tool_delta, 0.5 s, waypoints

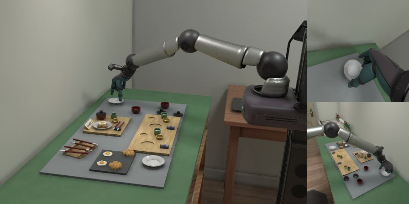R -177 639 1847, -12 99 -7, -49 0 87, 64, tips 15 -7 124, 15 100 125, 6 44 74, -10 40 66, -22 39 59. Base. Camera 689, 1 34 94, 100 -3 0

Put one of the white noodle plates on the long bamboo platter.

R496500522500500500499t500500500i500501500m500500500r500500499l500500500 B500500500
